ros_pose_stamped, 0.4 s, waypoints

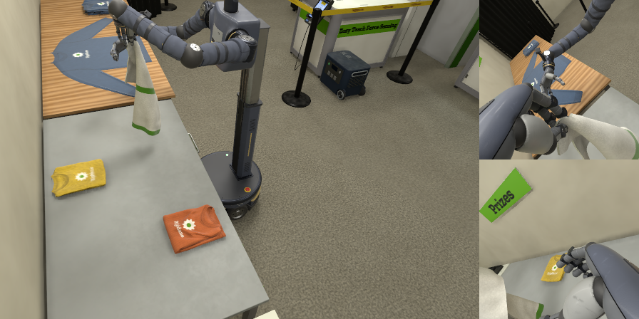R 559 -235 1177, -8 95 -30, 100 7 -3, 75, tips 15 2 125, 21 91 126, 4 92 125, -13 92 121, -27 90 109. L 549 68 1374, -2 -9 -100, 23 97 -9, 0, tips 17 -48 121, 26 -56 125, 4 -56 125, -12 -51 122, -28 -52 109. Base. Camera 718 1495 2026, -34 -63 -69, -91 40 8
right_pose: {position: {x: 0.5593, y: -0.2347, z: 1.1771}, orientation: {x: -0.555, y: -0.584, z: -0.396, w: 0.441}}
right_gripper: {position: 0.0745}
right_thumb: {thumb_x: 0.0148, thumb_y: 0.0020, thumb_z: 0.1246}
right_index: {index_x: 0.0210, index_y: 0.0914, index_z: 0.1257}
right_middle: {middle_x: 0.0039, middle_y: 0.0916, middle_z: 0.1254}
right_ring: {ring_x: -0.0128, ring_y: 0.0918, ring_z: 0.1215}
right_little: {little_x: -0.0266, little_y: 0.0900, little_z: 0.1088}
left_pose: {position: {x: 0.5490, y: 0.0685, z: 1.3738}, orientation: {x: -0.114, y: -0.992, z: 0.045, w: 0.003}}
left_gripper: {position: 0.0000}
left_thumb: {thumb_x: 0.0171, thumb_y: -0.0478, thumb_z: 0.1210}
left_index: {index_x: 0.0259, index_y: -0.0563, index_z: 0.1253}
left_middle: {middle_x: 0.0041, middle_y: -0.0563, middle_z: 0.1251}
left_ring: {ring_x: -0.0123, ring_y: -0.0507, ring_z: 0.1216}
left_little: {little_x: -0.0281, little_y: -0.0519, little_z: 0.1094}
base: {forward: 0.0000, left: 0.0000, turn_left: 0.000}

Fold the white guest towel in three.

right_pose: {position: {x: 0.5489, y: -0.2304, z: 1.1804}, orientation: {x: -0.550, y: -0.579, z: -0.404, w: 0.446}}
right_thumb: {thumb_x: 0.0148, thumb_y: 0.0018, thumb_z: 0.1246}
right_index: {index_x: 0.0210, index_y: 0.0911, index_z: 0.1256}
right_middle: {middle_x: 0.0040, middle_y: 0.0912, middle_z: 0.1254}
right_ring: {ring_x: -0.0128, ring_y: 0.0916, ring_z: 0.1214}
right_little: {little_x: -0.0272, little_y: 0.0933, little_z: 0.1075}
left_pose: {position: {x: 0.5408, y: 0.0727, z: 1.3741}, orientation: {x: -0.196, y: -0.980, z: 0.044, w: 0.009}}
left_thumb: {thumb_x: 0.0189, thumb_y: -0.0696, thumb_z: 0.1090}
left_index: {index_x: 0.0201, index_y: -0.0384, index_z: 0.1174}
left_middle: {middle_x: 0.0044, middle_y: -0.0481, middle_z: 0.1213}
left_ring: {ring_x: -0.0123, ring_y: -0.0506, ring_z: 0.1217}
left_little: {little_x: -0.0280, little_y: -0.0519, little_z: 0.1094}
base: {forward: 0.0000, left: 0.0000, turn_left: 0.001}
